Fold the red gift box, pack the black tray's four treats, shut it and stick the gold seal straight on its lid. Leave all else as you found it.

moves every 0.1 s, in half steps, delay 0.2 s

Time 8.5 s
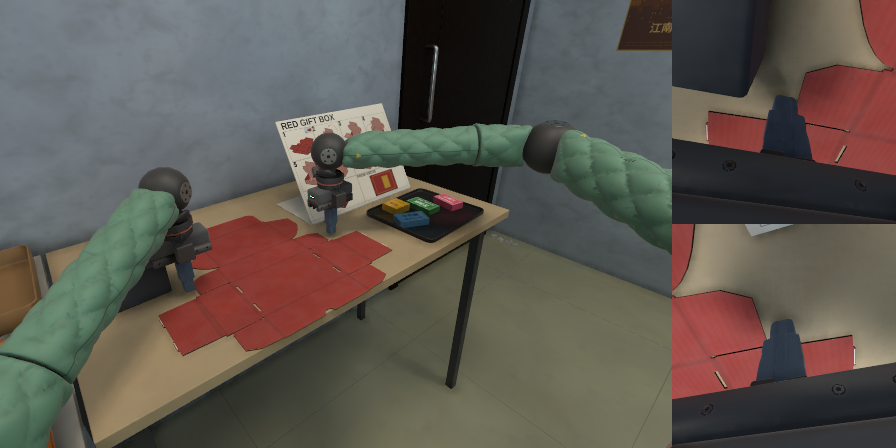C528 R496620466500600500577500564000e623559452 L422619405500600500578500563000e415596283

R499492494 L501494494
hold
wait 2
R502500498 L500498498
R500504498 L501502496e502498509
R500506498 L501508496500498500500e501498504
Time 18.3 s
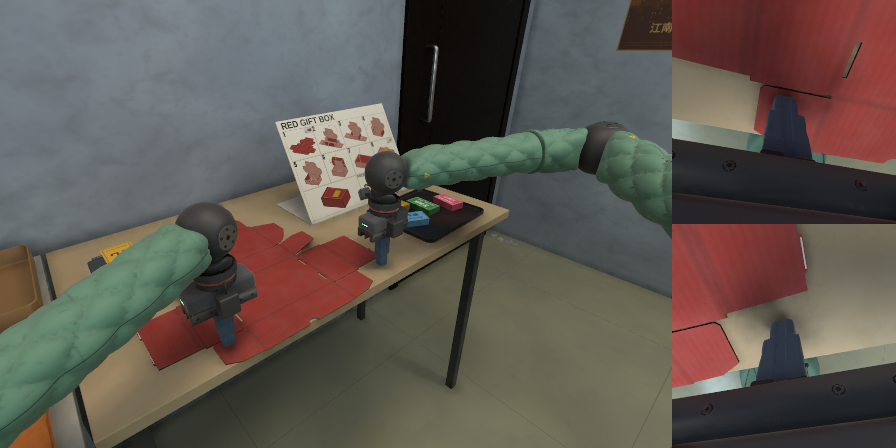C528 R525621429499600500577501564000e650560451 L452621369500600500577500564000e406580253

Le499454506
hold
Le502452509
Le503436507
Le504444509
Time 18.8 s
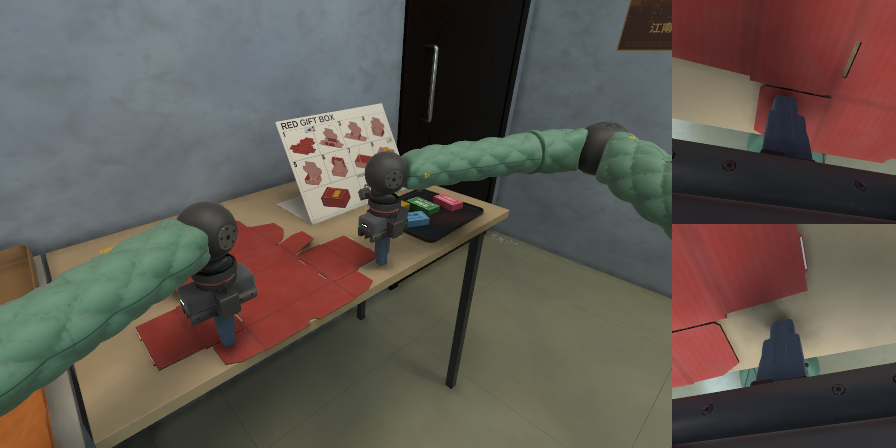C528 R525621429499600500577501564000e650561451 L452621369500600500577500564000e405568252

Le506458513
Le504456509
hold
hold
hold
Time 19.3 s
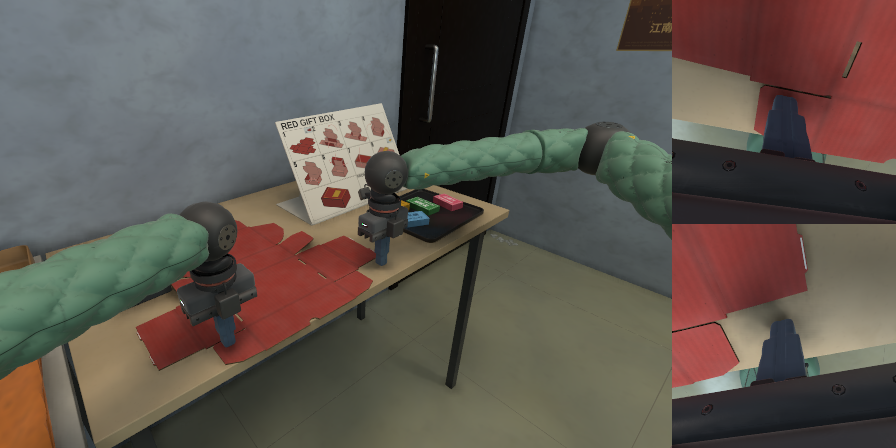C528 R525620430499600500577501564000e650561451 L452620369500600500577500564000e406552252

hold
R475490514 L475490512
R445482530500498500500 L446484527e503498519
R425480543 L424480539e503496525
R415478549 L414478545e503498527
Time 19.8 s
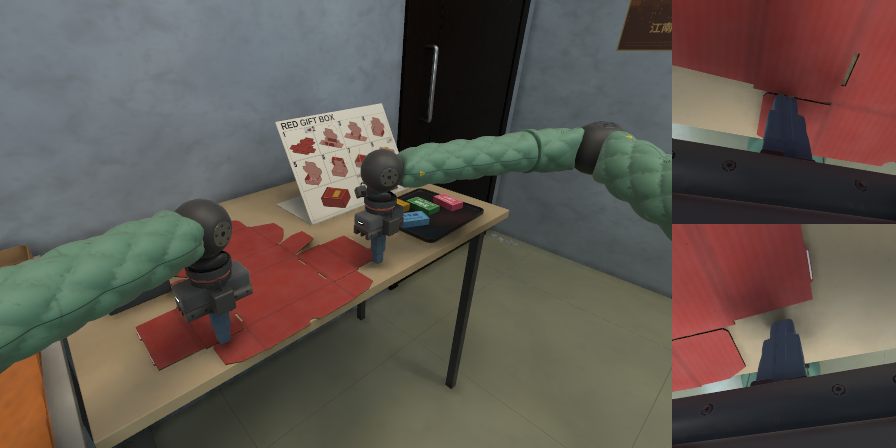C528 R523620431499600500577501564000e648560451 L450620370500600500577500564000e406551252

R415482553502500500500 L415482549e505502540
R416490557 L419490554502498502500e505508548
R421504564502498500500 L425502563e507516560
R429516566 L433514567e509520569
R445518557 L448518557e511516569
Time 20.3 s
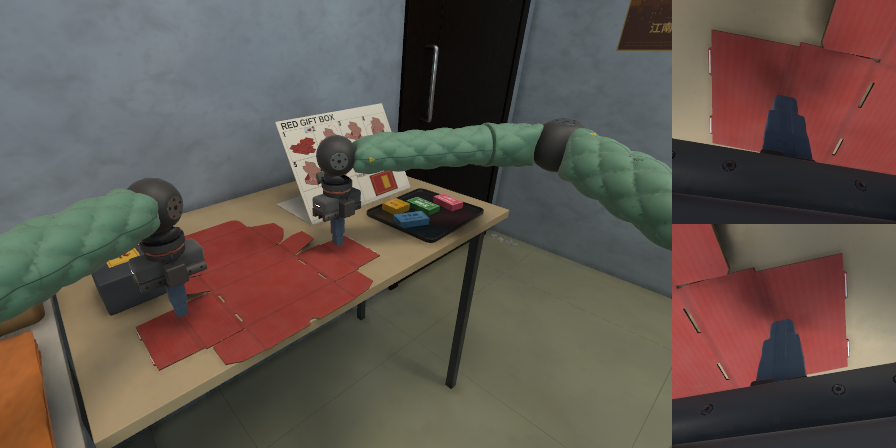C528 R498616447500600500576500565000e627558452 L425616385500600500576500565000e407550259

R462514542 L466514542
R484506521 L486504522
R497500506
L502496498500498500500
hold
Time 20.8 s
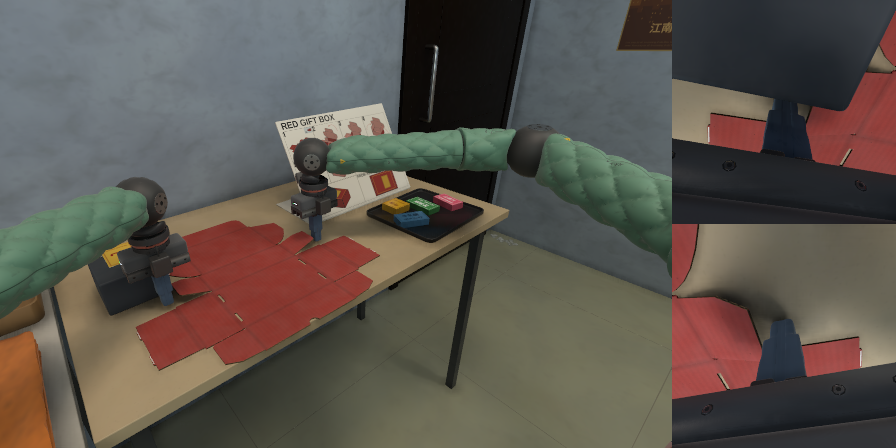C528 R487621459500600500576500565000e614561451 L414621397500600500576500565000e409552270

hold
hold
R502498500 L502498500
R504498501 L504498501
hold
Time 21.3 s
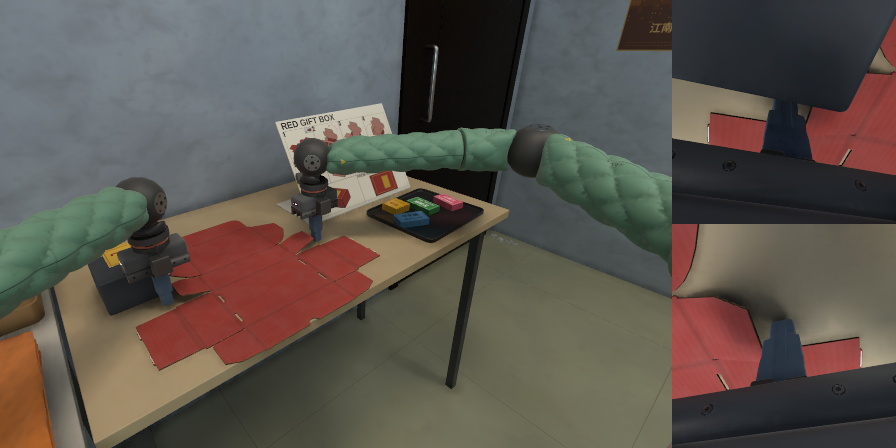C528 R487621459500600500576500565000e614561451 L414621397500600500576500565000e409552270

hold
hold
R497500493 L508500501
R492502488 L513502507
R488490486 L515490509
R488476488 L515474509
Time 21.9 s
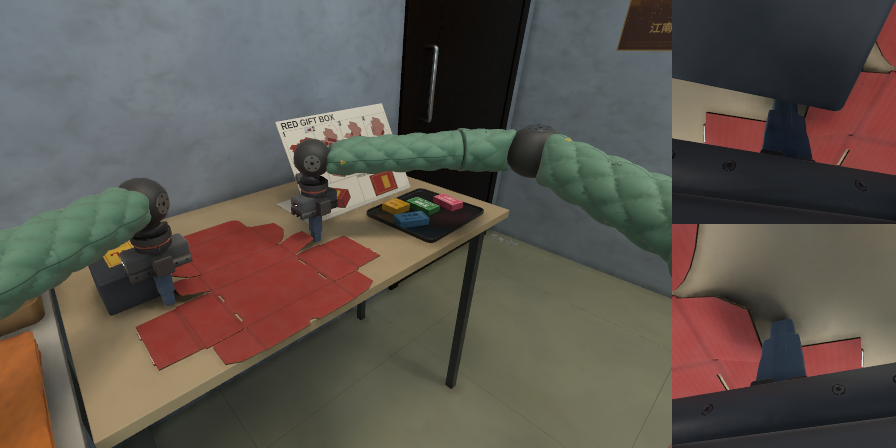C528 R486621458500600500576500565000e614561451 L416621397500600500576500565000e409552271

R486464485497498504500e476492496 L518464512502502498500
R485460483495498507500 L522462514505502495500
R479462480495500507500 L525464519507500493500
R476470477493500507500 L528468522507500493500
R473478472493500507500 L532478526505500493500e508502532
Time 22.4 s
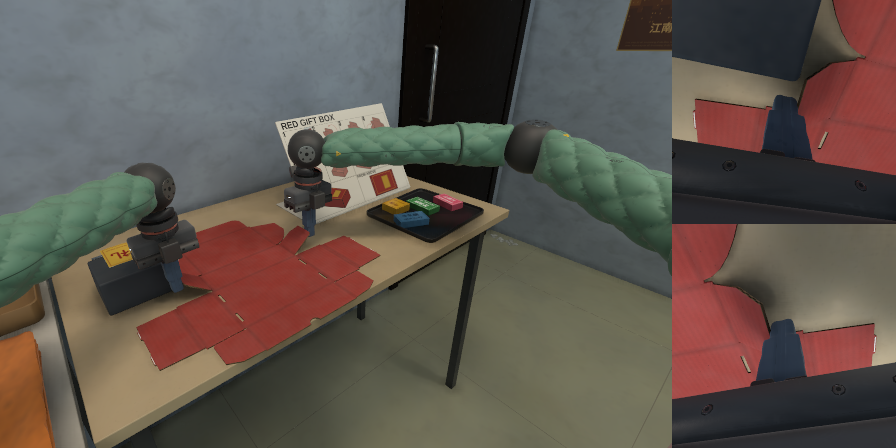C528 R483615455498600498575503566000e611558450 L419615400502600502576498565000e410551273

R471488472495500507500 L536486527505500493500
R469492472495500507500 L536492527505500493500
R469494470492500509500 L536496527507500493500
R471498472492500509500 L534500527508500491500
R473504472492500511500 L532504524508500489500
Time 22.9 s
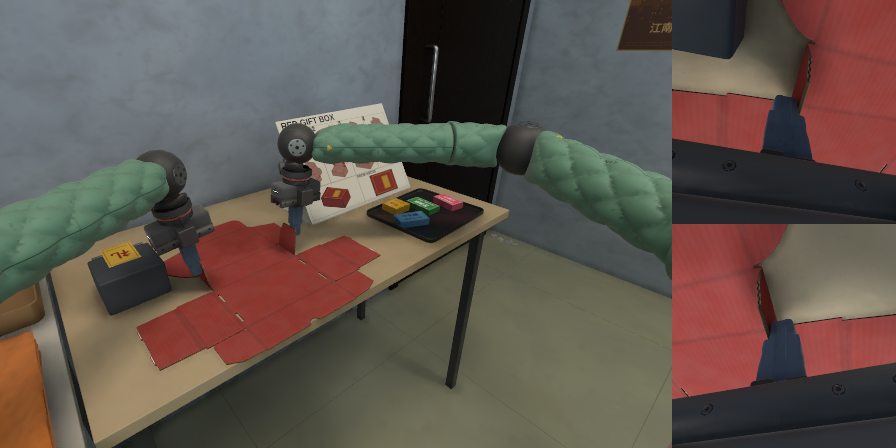C528 R473610447491599492575512565000e606559449 L428610408509599508575488565000e411550277

R473512472492500511500 L530510522510500490500e504526523
R476518477492500511500 L528516522510500490500e503526517
R479522480492500511500 L525524517508500491500
R485526485492500509500 L520526514505500493500
R490524488495500507500 L514524511505500493500
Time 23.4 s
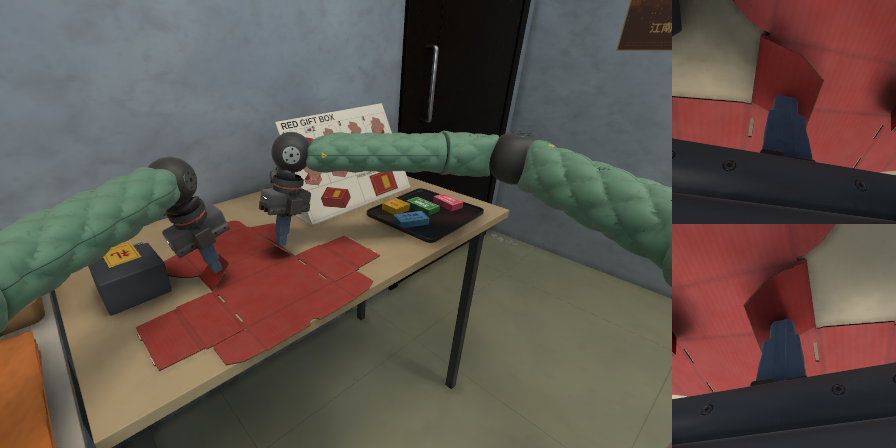C528 R466614440482597484573524564000e603564449 L436614415518597516574476563000e411555280

R494520491495500507500 L511520508507500493500
R497514493 L506514503
R499510496 L504510501
hold
hold
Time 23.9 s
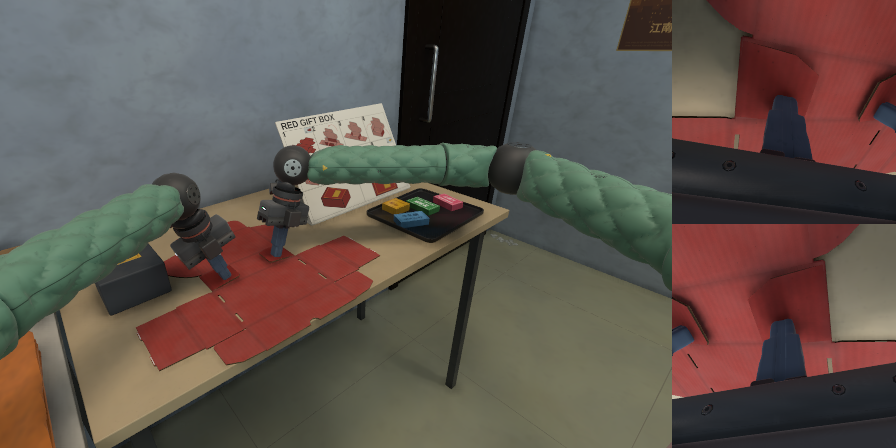C528 R463620438476595480572531562000e603570449 L439620417523595520572469562000e411561280

hold
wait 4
R504490501500500498500 L499490496498500502500
R511474506503500496500 L494474491497500504500
R523454517507500493500 L481456480495500507500e503474505
R536446525510500490500e496458499 L471444470490500512500
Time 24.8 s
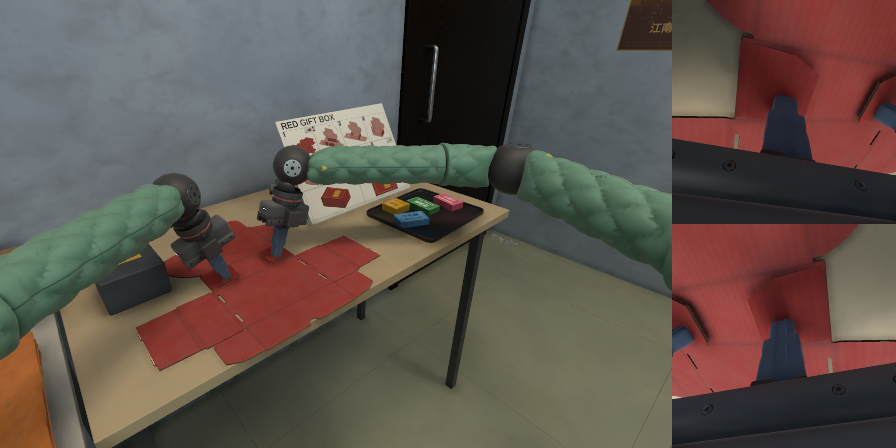C528 R463619438477595480572530562000e603570449 L438619417523595520573470562000e411560281

R547452533510500488500 L460448462489500514500
R554464539510500488500 L456466455489500514500
R558486529508500489500 L465486447490500510500
R563502512506500491500 L481502439493500507500
R573510491505500493500 L498512426495500505500e488504453
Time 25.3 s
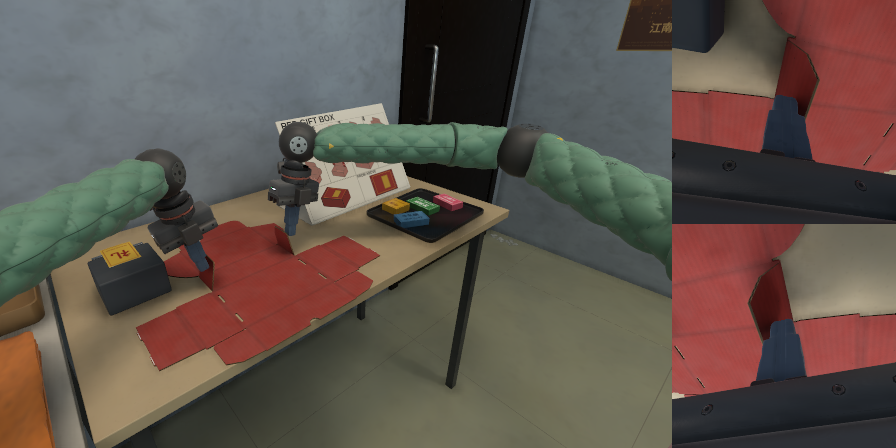C528 R472609445485598488574519564000e608559449 L430609410514598513575481564000e411551276

R582512475505500495500 L514512415495500505500e488500443
R585512461505500495500 L529510412495500505500e490502445
R580512452505500495500 L538510416495500505500
R575512449503500494500 L541514422495500505500
R573516447503500494500 L541516422495500505500
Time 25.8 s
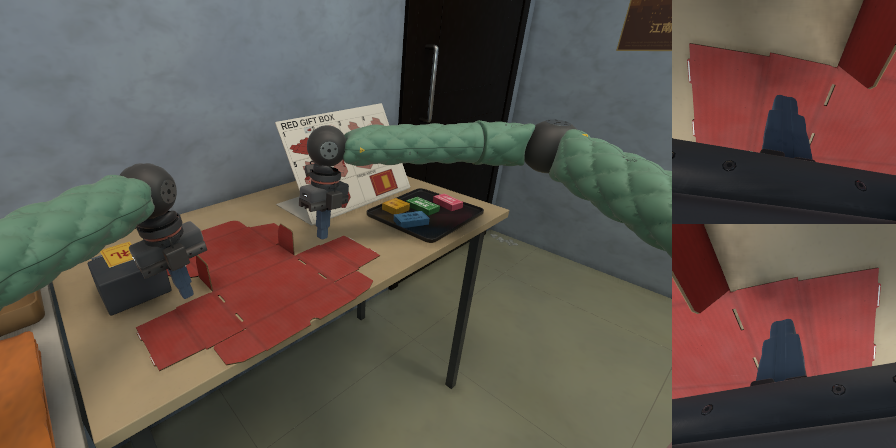C528 R493611442493600494575510565000e624559452 L430611388507600507576490565000e407550259

R569520446503500494500e538506501 L543520425495500505500e497506463
R565526447503500494500e533506500 L544526427493500503500e498508469
R551526455503500494500 L539526442495500503500e498512479
R533524465503500494500 L527524462495500505500e499508496
R518514481 L516514481
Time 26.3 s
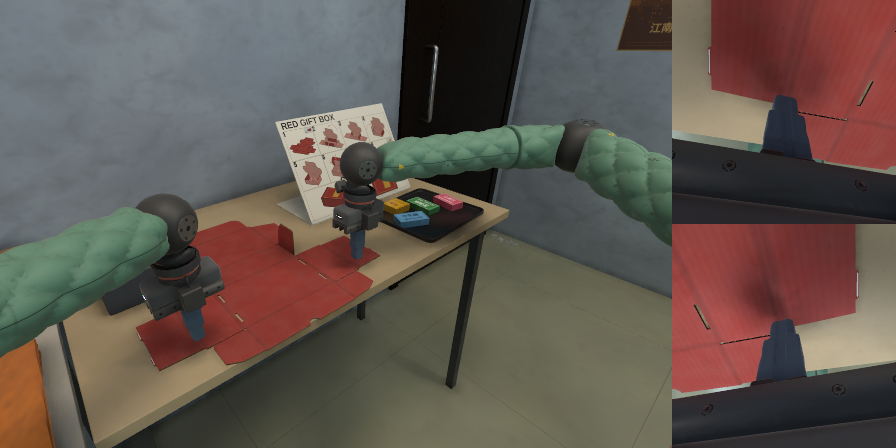C528 R513617428497600498576503565000e639559452 L441617366502600502576497565000e406551244

R507504495
hold
hold
hold
hold
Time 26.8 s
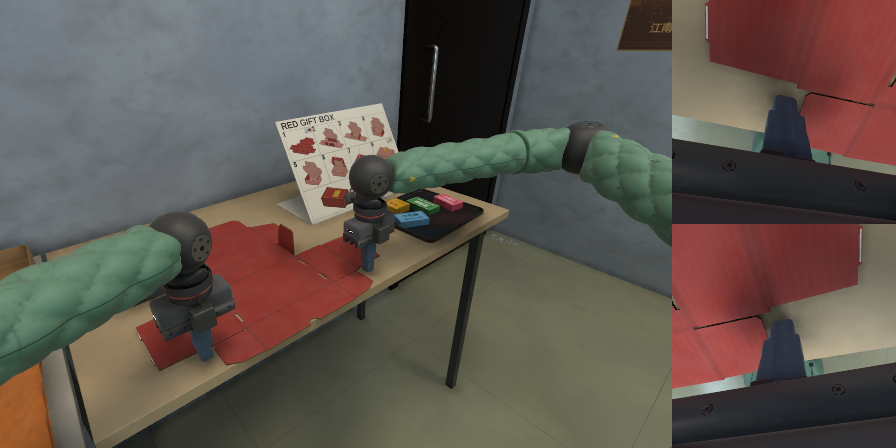C528 R517621424500600500576501565000e641560452 L445621361500600500576500565000e406552242

hold
R500496498 L502496498
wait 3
R497506495 L506506503
R493514493 L511512508
R491510492 L513508508
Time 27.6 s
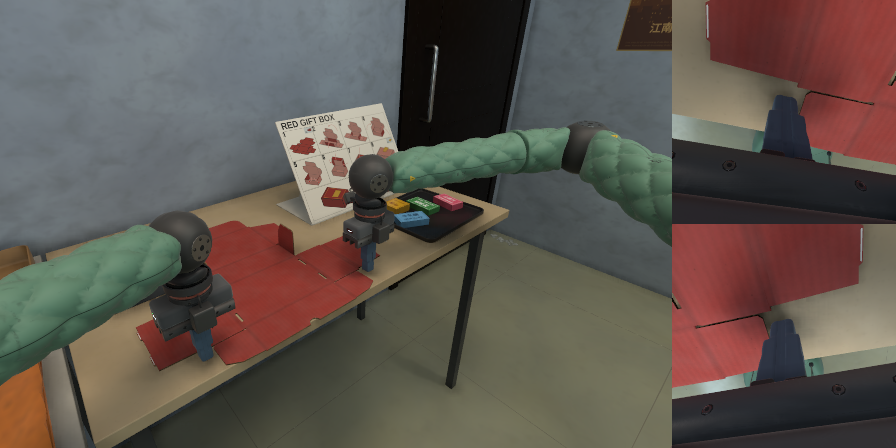C528 R517620423500600500576501565000e640560452 L445621361500600500576500565000e406552242

R491502492 L511500506
R493502493500500500500 L507500505
R497500495 L506498503
R497494495 L506492503
R495484493 L506484503
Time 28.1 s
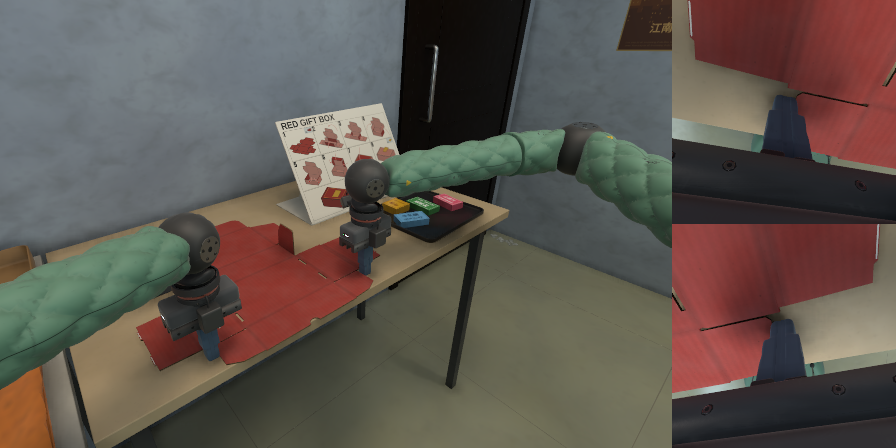C528 R516622422500600500576499565000e638561452 L447622363499600500576501565000e406552245

R494470491 L509470504
R492460488 L513460507
R487460483 L518458512
R485466483 L518464514
R499496496 L506496503
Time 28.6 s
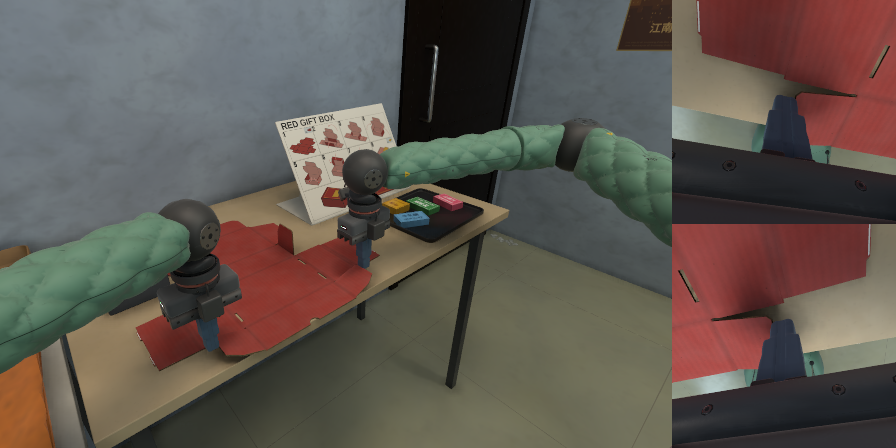C528 R514616421501600501576499565000e637558452 L447616364499600499576501565000e406550245

R514530511 L490532490e497516493
R516542511 L488544488
R509536506 L493536493
R506520501 L499518496
hold
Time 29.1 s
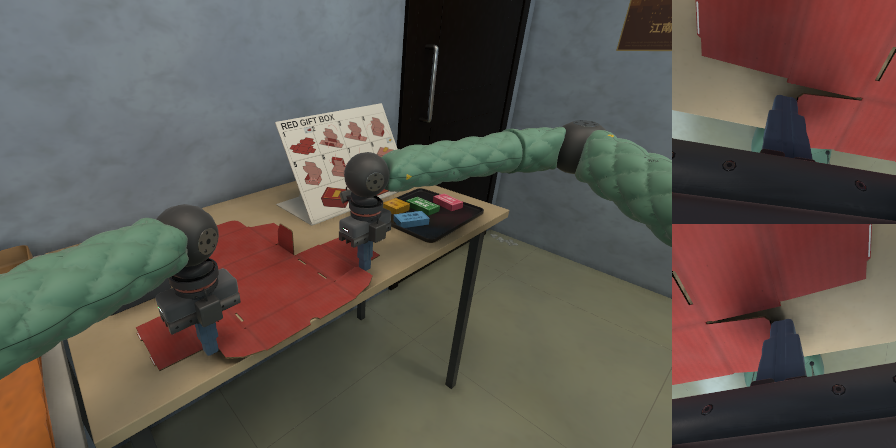C528 R516620422500600500576500565000e638560452 L446620363500600500576501565000e406551245

hold
hold
R495486495e484490499 L507486505
R488474490e476486499 L512474510500498498500e502490521
R484464487500500502500 L516464511503498496500e502490521
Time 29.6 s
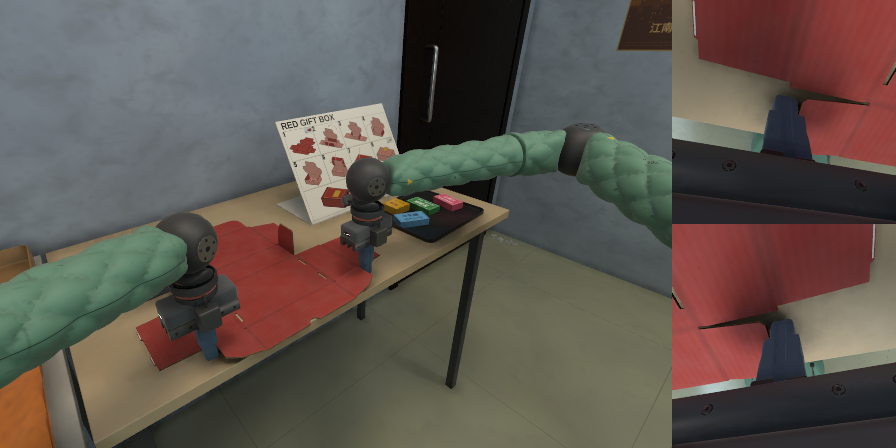C528 R516621422500600500576500565000e639561452 L446622362500600500576500565000e406552244

R483460483495500505500 L521458516505500495500e501488516
R480468478493500507500 L527466519505502493500
R474472475494500509500 L530470524505500493500
R469482472494500509500 L534484527505500493500
R467490469492500509500 L533492529508500491500
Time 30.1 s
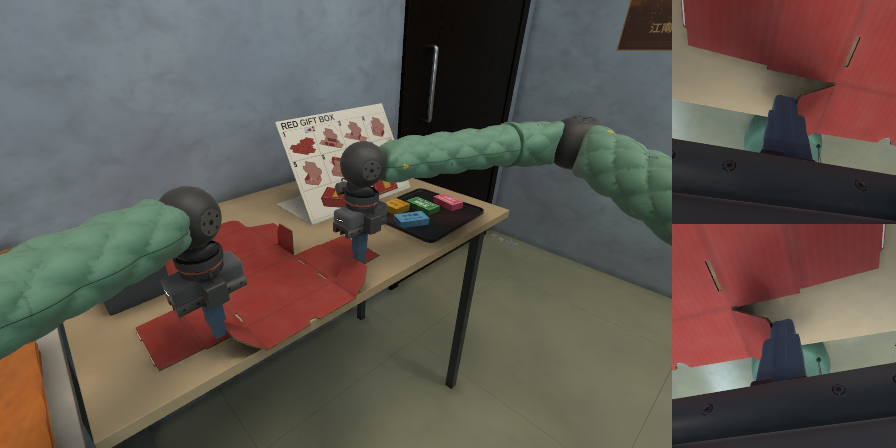C528 R512613419497600497576504565000e635557452 L450613366503600503576496565000e406549246

R467492469493500507500 L535492529508500491500
R471496470495500507500 L534494525507500493500
R471500470494500509500 L536498525508500491500
R473502472492500511500 L534502525508500491500e501512527
R474510475490500512500 L530510524510500490500e500518520
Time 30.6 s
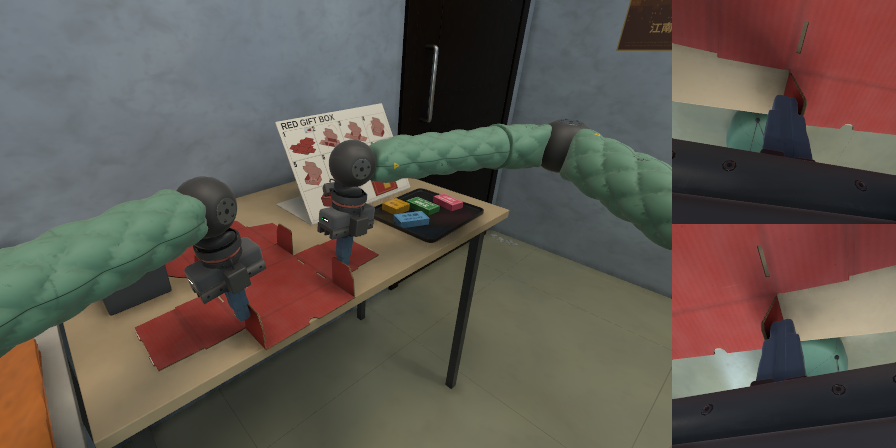C528 R503610411490599491575513565000e629559452 L459610374510599509575487565000e406550252

R476518477490500510500 L527518521510500490500e499526516
R479526480492500509500 L523526519508500491500e497530514
R483526485494500509500 L520526514507500493500e499526514
R490526488494500509500 L516524511507500493500
R494520491495500507500e496524499 L513520508505500493500
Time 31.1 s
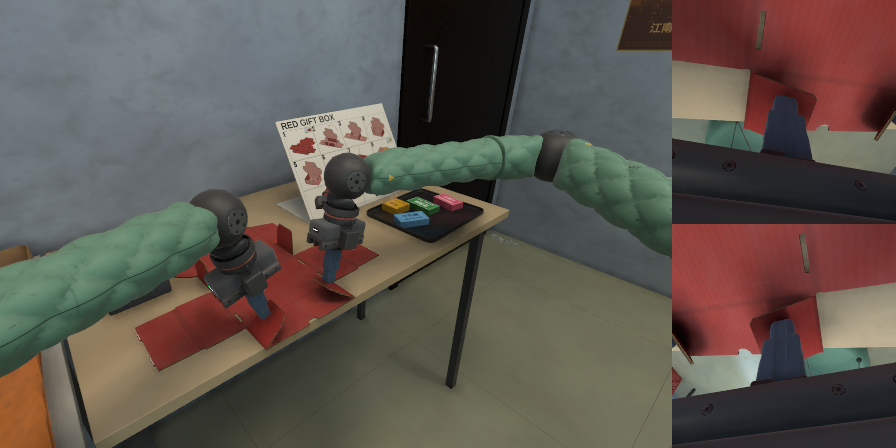C528 R495616405481597483573526563000e626565452 L467616381520597517573474563000e406554256

R497514493e496510501 L507514503
R499510496e492512499 L504510501
Re492512500
R501506496
hold
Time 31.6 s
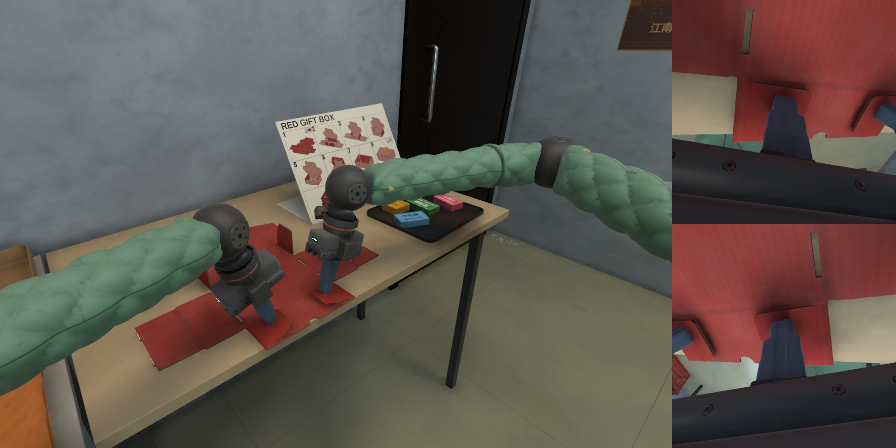C528 R493620403477595481572530562000e626568452 L469620382523595520572470562000e406558256

hold
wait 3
R504490501 L499490496
R511474506503500496500 L492472490497500504500
R523456517507500493500 L481456480494500509500
R534448525510500490500 L471448470490500512500
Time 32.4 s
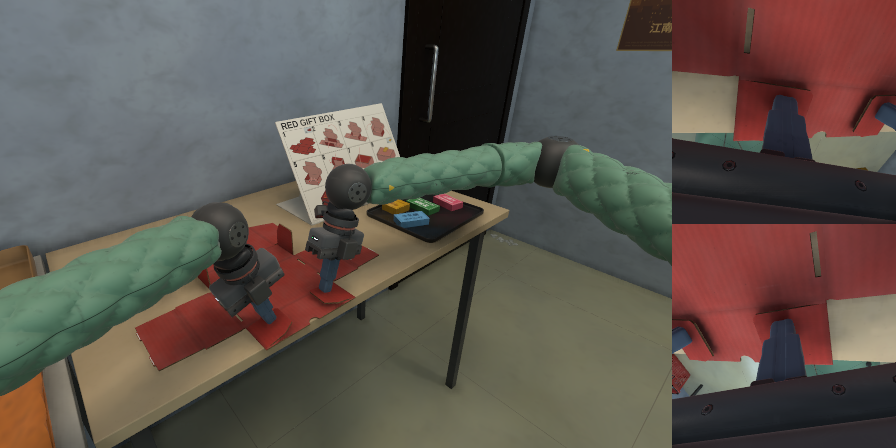C528 R494619404478596481572530562000e626568452 L468619382523595519572470563000e406558256

R546452535511500486500 L460452462487500514500
R547462543513500486500 L457464457491500515500e502472478
R524472547519500497500 L478474463506498523500
R493478546525502509540e502478498 L506478471520496532500
R474486542528502513500 L521482475528498536500
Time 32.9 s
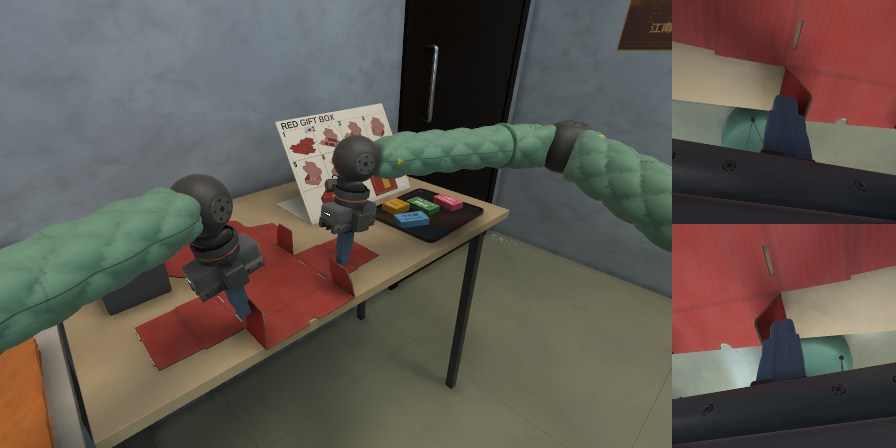C528 R503607413487599491575516565000e631559452 L459608373510599513575484565000e406550250

R460490537528502513500 L521482477530498536500
R457500535528502513500 L521486477528496534500
R455504532528502513500 L521488477528496534536
R456506530528504513500 L526494482528496536500
R456508528530504516500 L529500489528496536500e499504526
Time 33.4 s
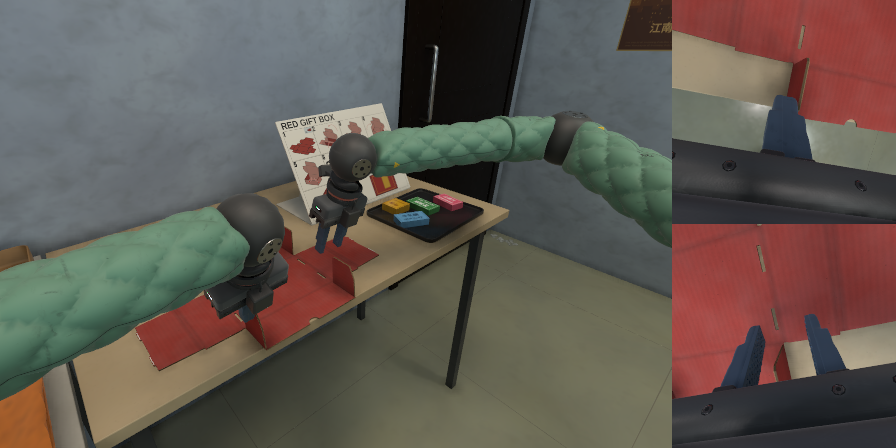C528 R494606424475595517574507566040e629554451 L463603366477590538577492564000e407546241

R456512528528502515500 L529510499528498536500e500510545
R458514527526502513500 L526516505528498534500e502518555
R477508516517500509500 L515510505519498520500e499518536
R493500503506500503500
hold
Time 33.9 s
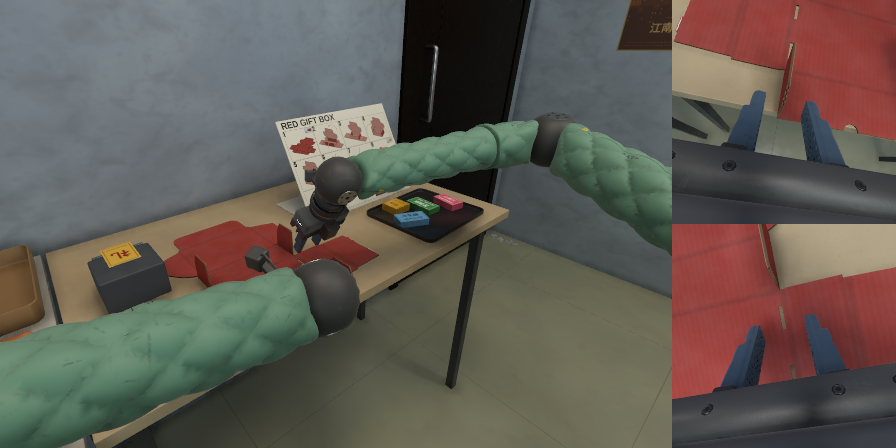C528 R482609431466585539576500565040e620555451 L469606365452567556576500565036e407547248

hold
hold
hold
R504500501 L504498501
R504500503 L504498501
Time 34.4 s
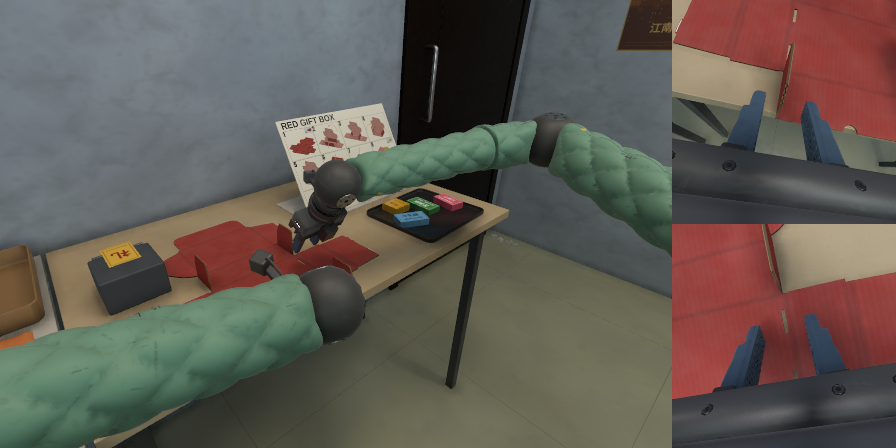C528 R481609432465584541576500566040e620555451 L470606365450565558576500565036e407548250

hold
hold
hold
R511496506e506500503 L489512514e498508510
R520496514e516500503 L476528528e499516516
R523498519 L473536534500498502500e497522518
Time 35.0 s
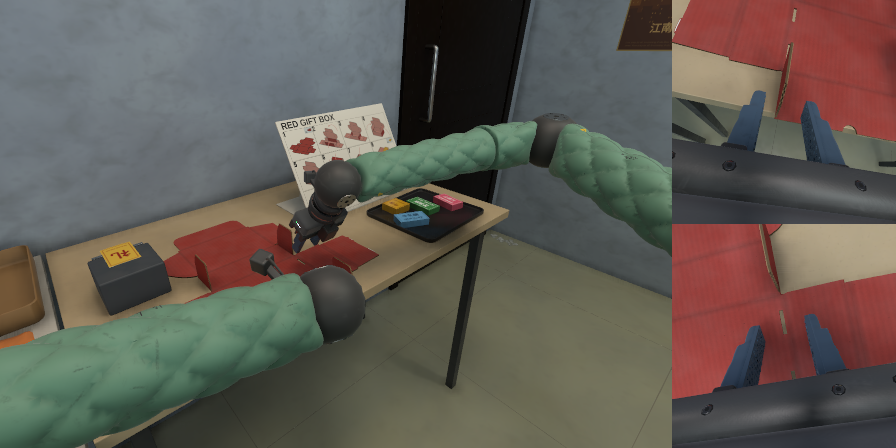C528 R482610432465584541576500565040e620555451 L470606365450565558576500565036e407548250

R523500517 L476536530500498502464e499526518
R523494519 L484516519e497516507
R522494514 L499502506e497506506
R515496507 L517496509e499502524
L530496522e503502547
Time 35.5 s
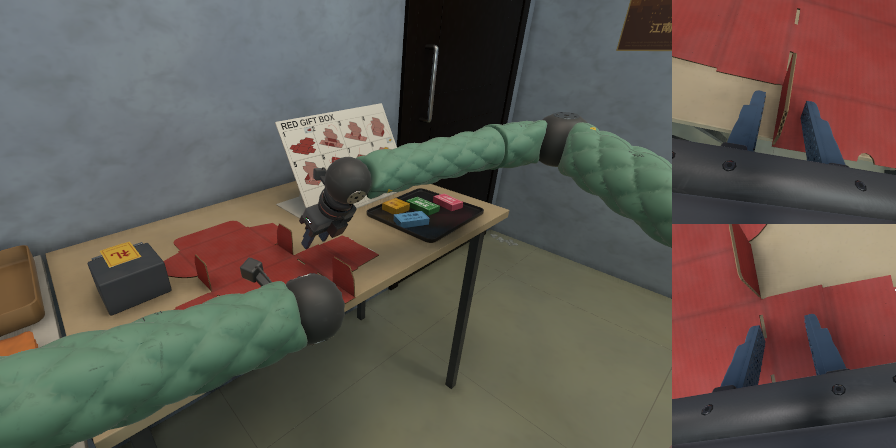C528 R487610437465584541576500566040e627555451 L463614373449564557575500566035e406552253

L533498529e508502556
L532498526498500498500e509500551
L517492517488502490500e505492525
L502488511477502479500e502484502
L495488507474500475500e501484496
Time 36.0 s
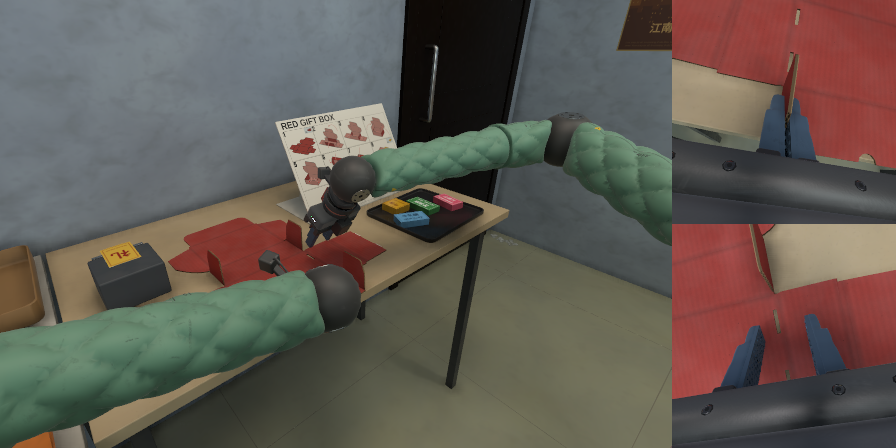C528 R489610438465584541576500566040e629555452 L469614378449565557575500566002e408551264

L495488507472500474500e504486503
L492488509470500474500e503490507
L492490509470500474500e504496513
L492492509470500474500e505500519
L492492509470500474500e506500523
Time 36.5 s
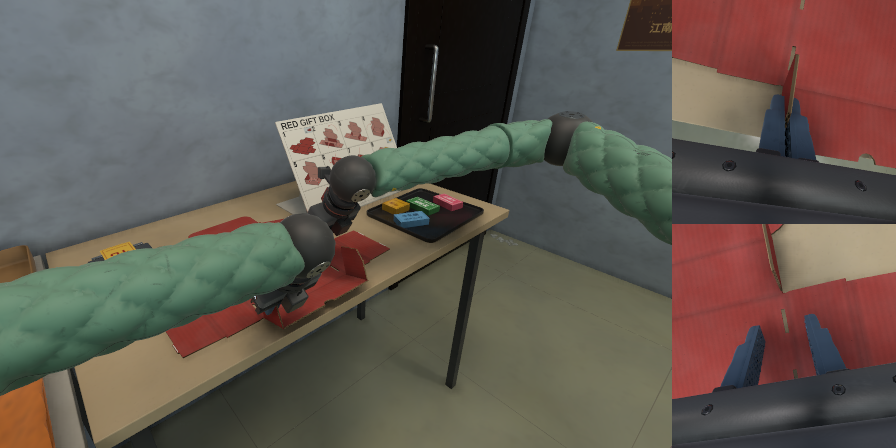C528 R489609438465584541576500565040e629555452 L469612381466586539576500565002e408546264

L492494509470498474500
L492494511470498476500
L492496511470500476500
L492498511470500474500
L490500508470500474500
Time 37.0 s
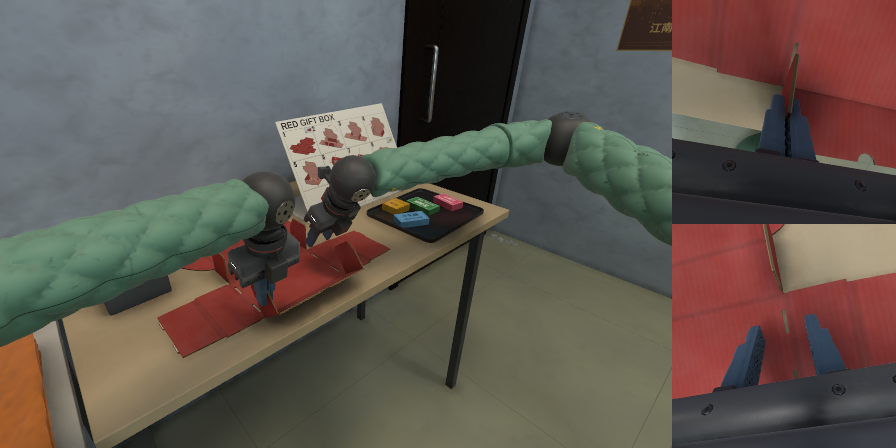C528 R489609438465584541576500565040e629555452 L466610384489598513575500566002e410545269

L490498508470500476500
L492500511472500476500e511518549
L492502511472498476500e511522549
L492502509470500476500e513526551
R500500498 L490504508470500476500e514532554
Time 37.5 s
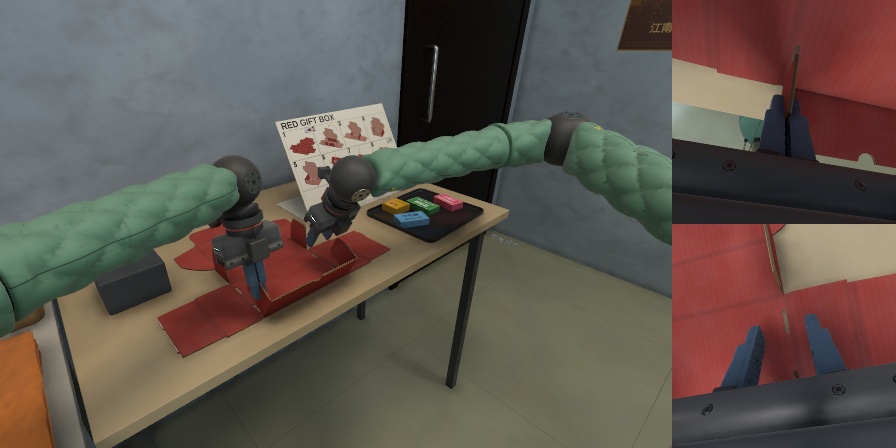C528 R489609438465584541576500565040e629555452 L464610387510599488576500565002e411549278

R500510498 L492506509470500476500e515536552
R500520500 L492506509472500476500e517532552
R502526498 L493508507470500474500
R502526498 L493506507474500477500
R500526498 L497504504484500487500
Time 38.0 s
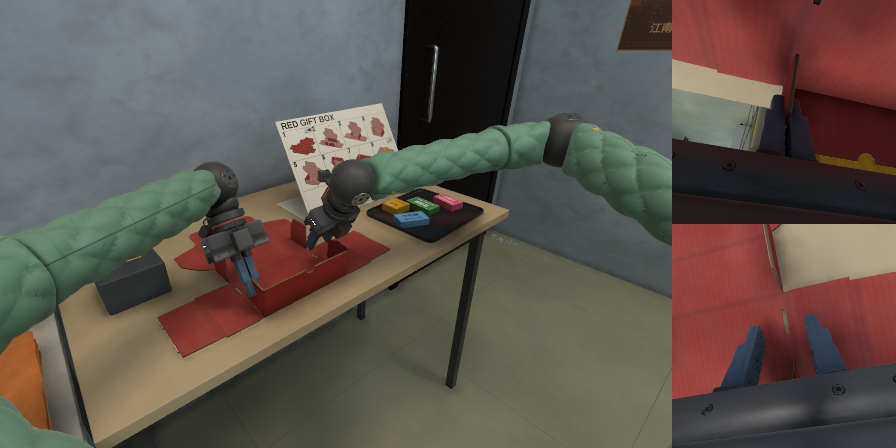C528 R489611438465584541576500565040e629556452 L461611390533587462576500565002e415555289

R500526498
R501520496 L503498496500500500500
R501510496
R500508498 L500498498
hold
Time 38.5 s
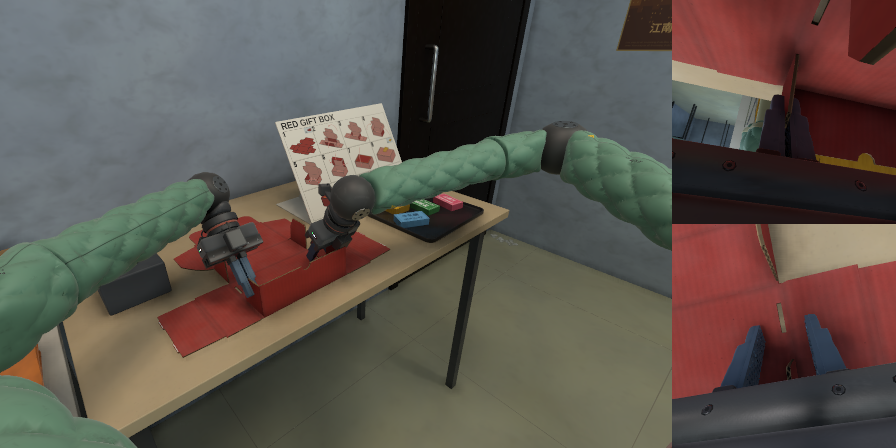C528 R489619438465584541576500566040e628560452 L460613392544575450575500566002e416559294

hold
hold
R500504500504500503500 L500498500500500500534
hold
hold
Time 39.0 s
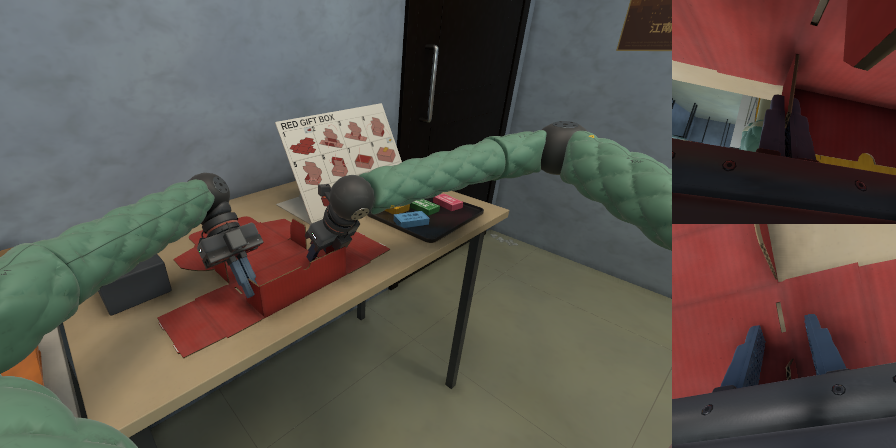C528 R489620438465585540575500566040e628560452 L460613392544574449576500565002e416559295

hold
hold
hold
L493494505
L482488521502500502500e514490531
L466484538e524466543
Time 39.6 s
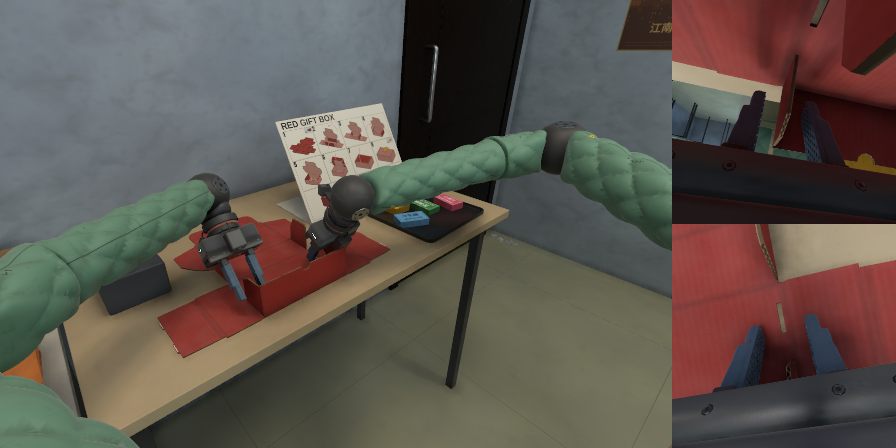C528 R489620438465584540575500566040e628560452 L460613392544574449576500565036e417559295

L454480552e532472557
L448486559502500502500e535498564
L448496559e538506566
L448506559502500500500e547496576
L448514559e552506579
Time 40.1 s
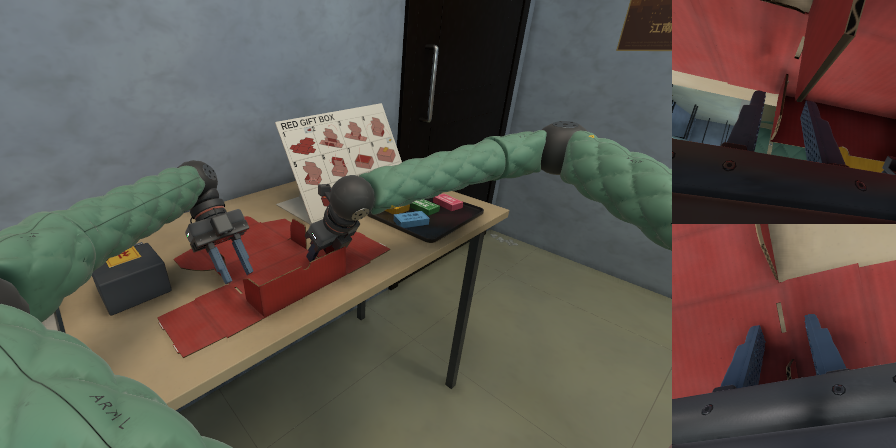C528 R489620438465584540575500566040e628560452 L450610403543575450575500566036e422553305

L454516552504500503500e549520576
L462520540
L475514524
R500506498 L490508510
L498498500502500502500
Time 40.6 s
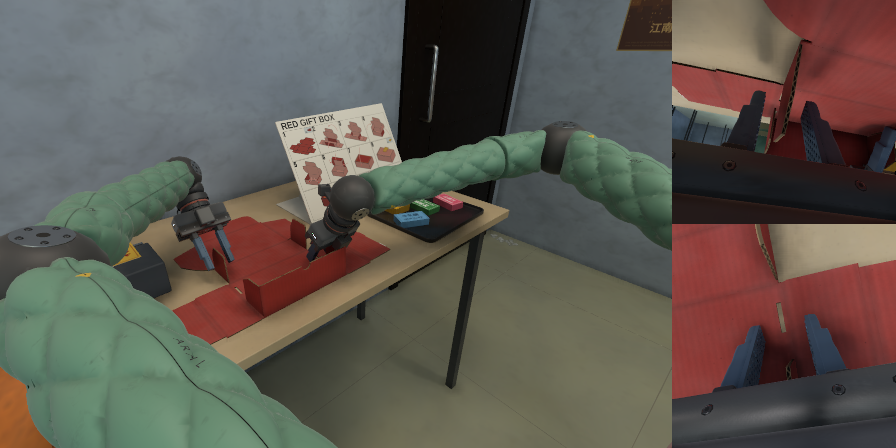C528 R489620438465584541575500566040e628560452 L436614419543576451575500566036e432553320

hold
hold
hold
hold
L499498496
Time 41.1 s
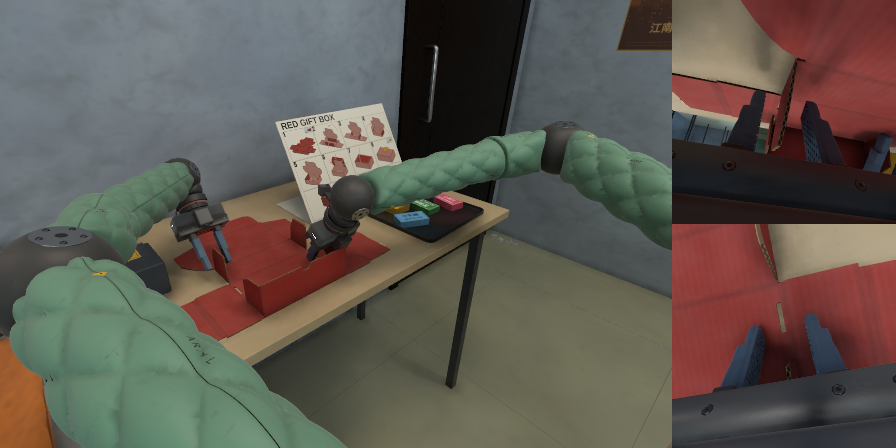C528 R489620438465585540575500566040e628560452 L435615420542577452575500566036e433555322

hold
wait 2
L502496500500502500500
L502496502500502500464
hold
hold
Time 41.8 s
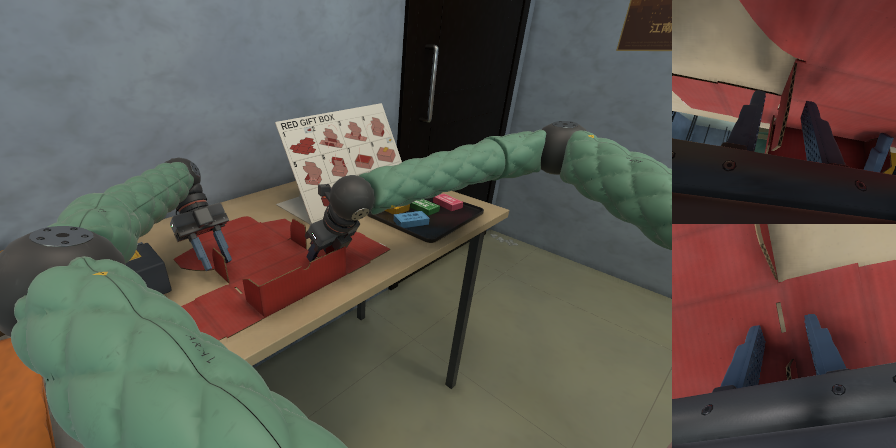C528 R489620438465585540575500566040e628560452 L435615420542577451576500565036e433555322

hold
hold
hold
L503496496502500500500
L505492495512500510500
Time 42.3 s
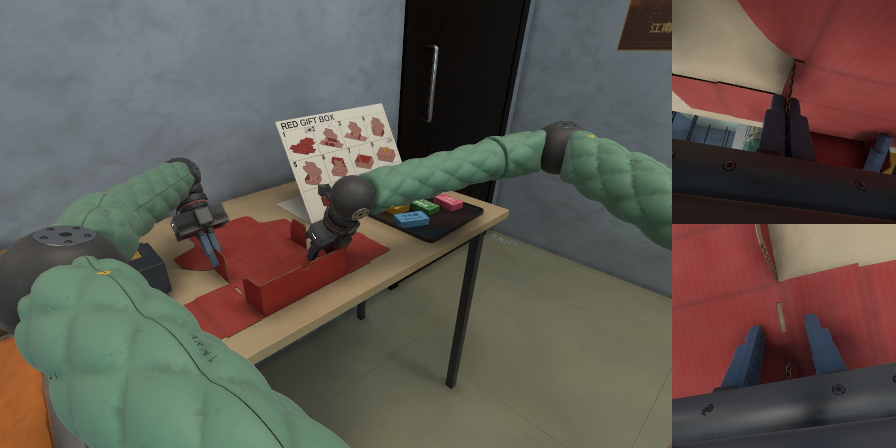C528 R489620438465585540575500566040e628560452 L435615421542577451576500565002e434555323

L508488491525502521500
L508486487528502524500
L507486487528500522500e476470457
L506488489530500524500
L508488489530502526500
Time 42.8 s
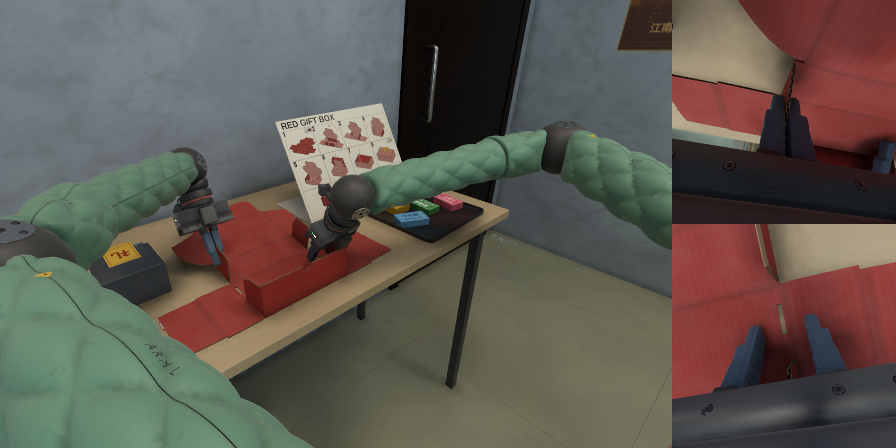C528 R489620438465585540575500566040e628560452 L436613419529589465576501565002e428548314

L508490487530502526500
L508490487530500524500
L508492487530502524500e484480456
L508494487528502524500e487478459
L511494486528500524500
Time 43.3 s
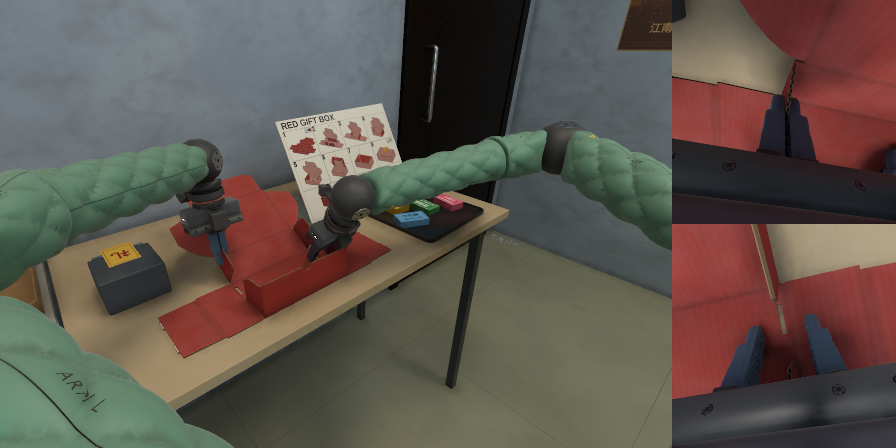C528 R489620438465584540575500566040e628560452 L439610416507599492576500565002e421538297

L511496486528500524500
L511498486530502526500
L511498486530502526500
L511500486528500524500e495490475
L511502486526500523500
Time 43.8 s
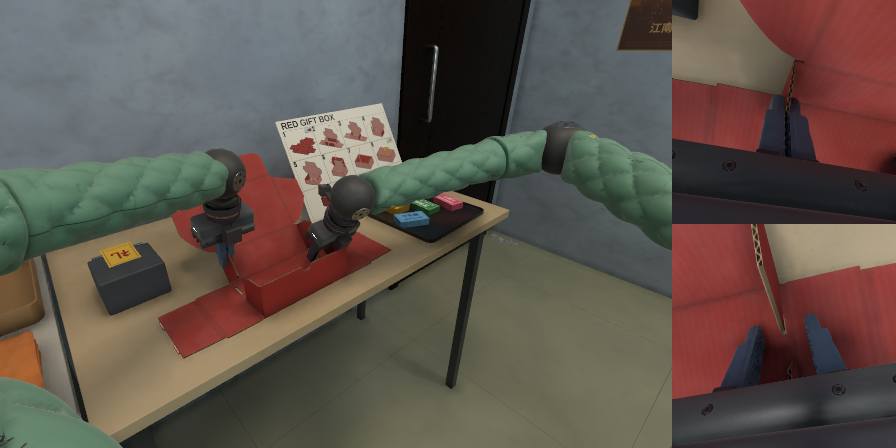C528 R489620438465585540575500566040e628560452 L441609413483596520576500565002e417532284

L511504486528500526500
L509506485528500526500
L507508487528500526500
L507510487526500523500
L506510489526500523500
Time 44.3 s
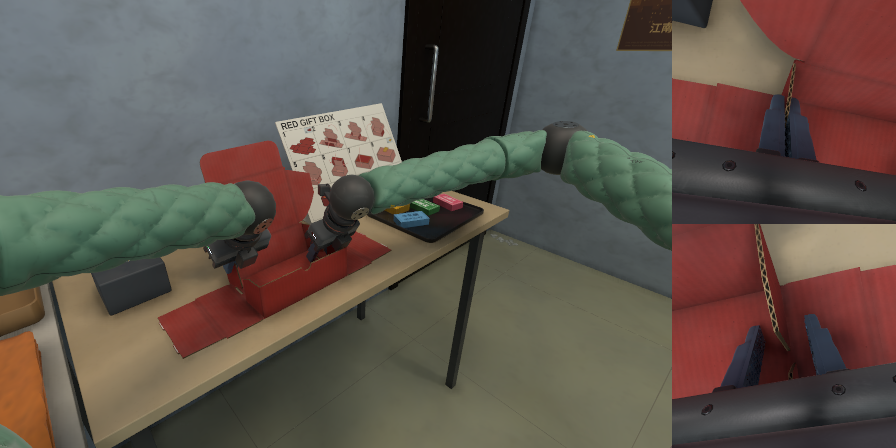C528 R489620438465585540575500566040e628560452 L444610410463582543576500565002e415529275

R502506500504500503460 L506510491524500523500e493528505
L503508493514500513500e497518507
hold
hold
hold
